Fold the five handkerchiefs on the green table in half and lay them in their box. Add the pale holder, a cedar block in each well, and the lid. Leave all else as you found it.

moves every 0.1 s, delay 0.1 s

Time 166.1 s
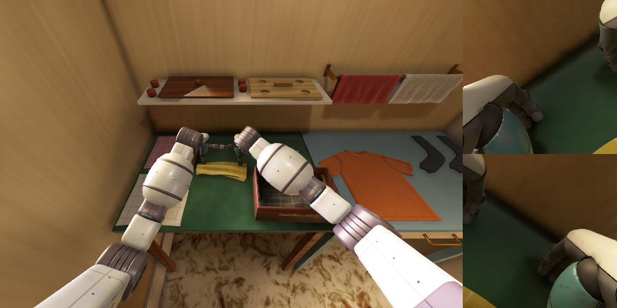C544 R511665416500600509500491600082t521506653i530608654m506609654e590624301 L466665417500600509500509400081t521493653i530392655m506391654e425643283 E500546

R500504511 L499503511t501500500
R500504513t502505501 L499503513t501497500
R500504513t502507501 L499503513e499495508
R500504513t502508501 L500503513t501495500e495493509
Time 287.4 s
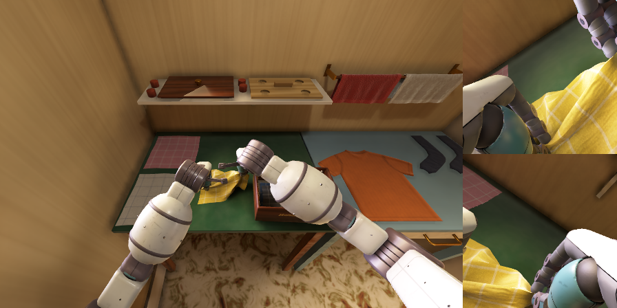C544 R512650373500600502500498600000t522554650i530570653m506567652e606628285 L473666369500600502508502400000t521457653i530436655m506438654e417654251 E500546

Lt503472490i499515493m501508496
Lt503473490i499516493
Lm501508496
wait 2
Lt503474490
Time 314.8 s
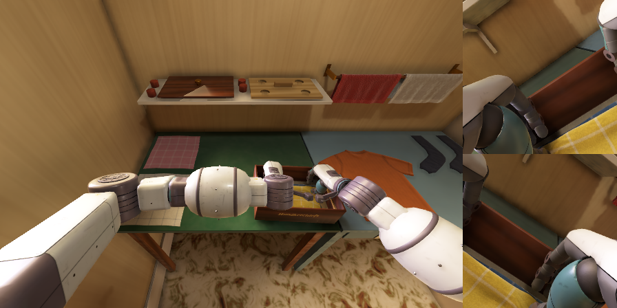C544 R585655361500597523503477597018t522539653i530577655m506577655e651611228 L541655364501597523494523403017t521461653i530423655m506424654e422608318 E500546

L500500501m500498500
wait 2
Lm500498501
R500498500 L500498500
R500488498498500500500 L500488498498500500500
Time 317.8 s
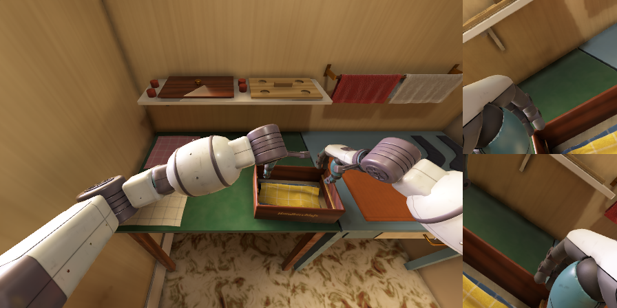C544 R587631358500600508500492600045t521525653i530591654m506591655e659596238 L532629363509600500494500400046t521475653i530409655m506409655e418610315 E500546

L474502509497500495500e487527473
L469502510497500496500e486526471
L464505509498500496500e485527468
L460506509499499496500e484526465
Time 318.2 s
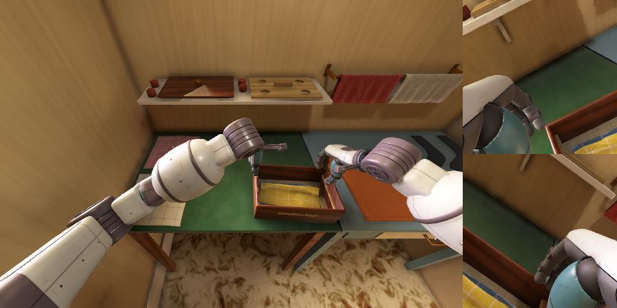C544 R587630358500600508500492600045t521525653i530591654m506591655e659596238 L521630366516599495494496400046t521475653i530409655m506409655e413621305 E500546

L455508509499499496500e483525463
L450509509499499497500e483524462
L446512507500498498500e483523460
L442513506e483520459
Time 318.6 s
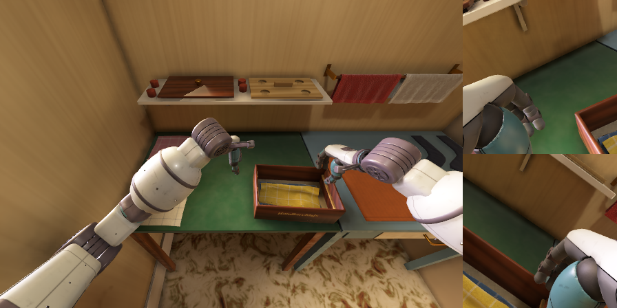C544 R587631358500600508500492600045t521525653i530591654m506591655e659596238 L503633370521598494495495400046t521475653i530409655m506409655e406631290 E500546

L439514504501497500500e483518458
R500500500 L436514501501497501500e483516458
L434515498501497502500e483514457
L498499501500500500500
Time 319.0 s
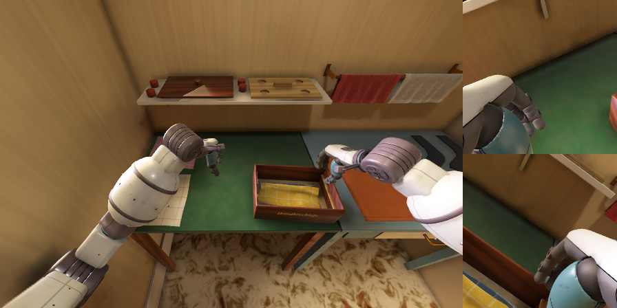C544 R587630358500600508500492600045t521525653i530591654m506591655e658596238 L486637371522597495497495400046t521475653i530409655m506409655e400637276 E500546

hold
hold
hold
hold
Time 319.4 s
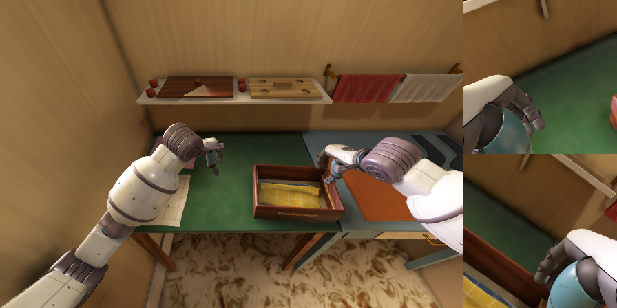C544 R587631358500600508500492600045t521525653i530591654m506591655e658596238 L486636371522597495497495400046t521475653i530409655m506409655e399637276 E500546

Le504503498
Le509507496
Le514510495
L501500500e513509496
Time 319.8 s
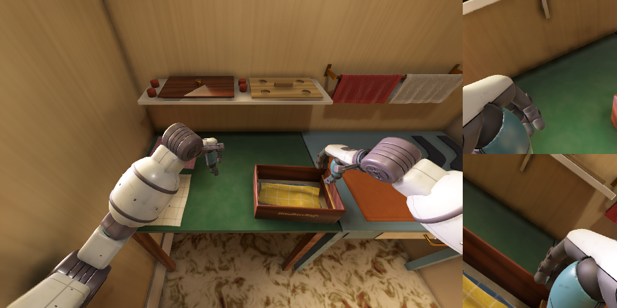C544 R587630358500600508500492600045t521525653i530591654m506591655e659596238 L486636371523597495497495400046t521475653i530409655m506409655e402638275 E500546

hold
hold
hold
hold
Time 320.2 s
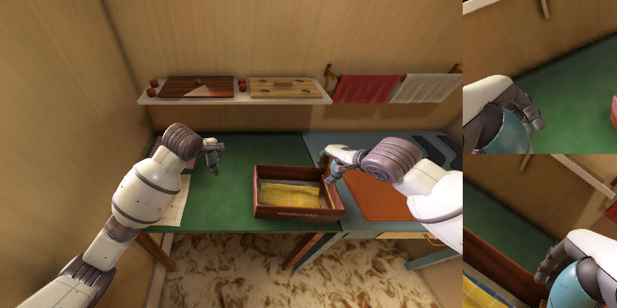C544 R587630358500600508500492600045t521525653i530591654m506591655e659596238 L486636371522597495497495400046t521475653i530409655m506409655e405640274 E500546

Le504502499
Le516509494
L501500500e529516490
Le536518489
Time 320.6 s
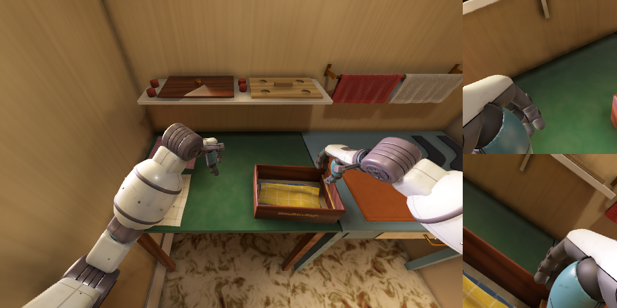C544 R587630358500600508500492600045t521525653i530591654m506591655e659596238 L486636371523597495497495400046t521475653i530409655m506409655e407642273 E500546

Le537517489
Le538515489
Le539513489
Le540512490
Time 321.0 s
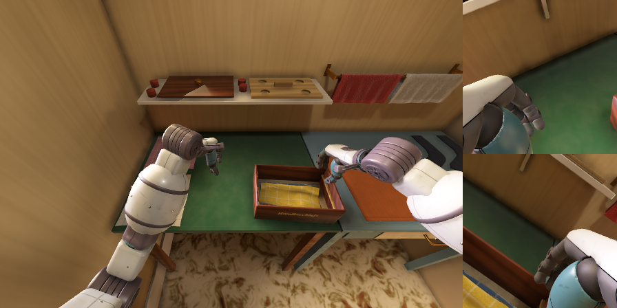C544 R587630358500600508500492600045t521525653i530591654m506591655e659596238 L486636371523597495497495400046t521475653i530409655m506409655e422649269 E500546

Le540510491
Le539508491
Le528505494
hold
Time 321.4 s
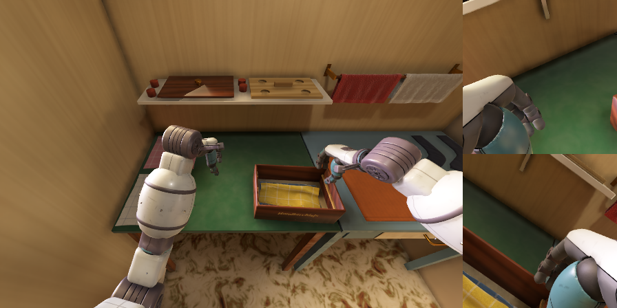C544 R587630358500600508500492600045t521525653i530591654m506591655e659596238 L486636371523597495497495400046t521475653i530409655m506409655e438653265 E500546

hold
L500500500
hold
hold
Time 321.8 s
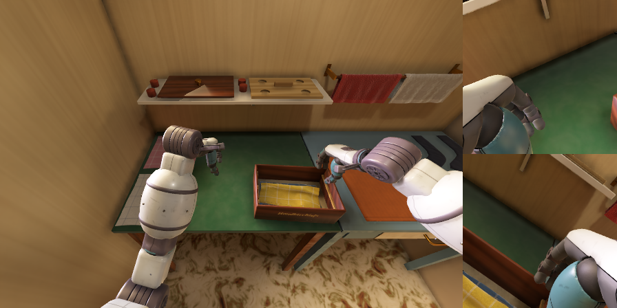C544 R587630358500600508500492600045t521525653i530591654m506591655e659596238 L486636371522597495497495400046t521475653i530409655m506409655e441653264 E500546

R491499501 L497500499500500501500e492499501
R480497502 L492500499e482498501
R467496503 L486500498501499502500e470497502
R459496503499499500500 L483500498501499503500e462495502
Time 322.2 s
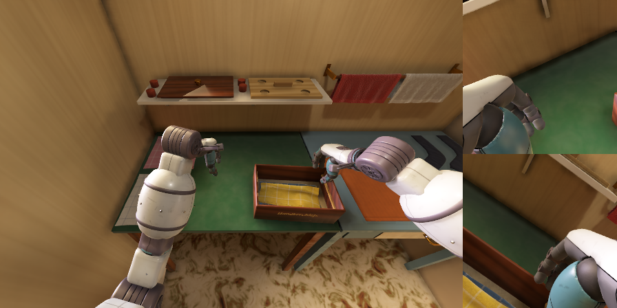C544 R582630359500600508500492600045t521525653i530591654m506591655e656599240 L484636371521598495498496400046t521475653i530409655m506409655e438653265 E500546

R452496503 L481501497501499504500e459493501
R450495504499499500500 L479500497501499503500e468494499
R449498504 L479501496501499503500e478497495
R448499503499499500500 L479501496501499503500
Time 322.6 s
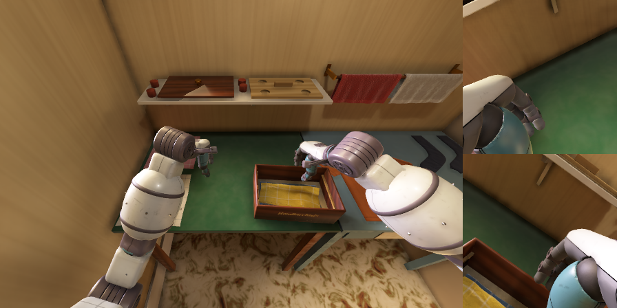C544 R563628360500600507499493600045t521525653i530591654m506591655e646610253 L476636370516599497499497400046t521475653i530409655m506409655e423651265 E500546

R448498502499499500500 L479500496501499504500
R448500501 L478502495501499504500
R449501501499499500500 L478502495501499504500
R449502500498499500500 L478501496501499504500
